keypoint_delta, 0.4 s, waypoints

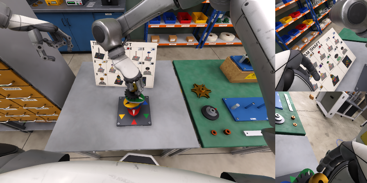R -21 377 310, -1 100 0, 69 1 -73, 50, tips 13 18 134, 26 84 135, 7 84 136, -11 44 71. L -291 248 361, 19 97 -13, -54 0 -84, 34, tips 14 -16 125, 16 -86 126, 7 -47 80, -11 -44 71. Base. Head 6 53. Camera 615, 0 80 60, 100 0 0

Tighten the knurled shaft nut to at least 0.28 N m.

R498499499478501445531500557t500500500i500501500m500500500r500499499 L500500500503500504498500496t499500500i500500501m500500500r500500500
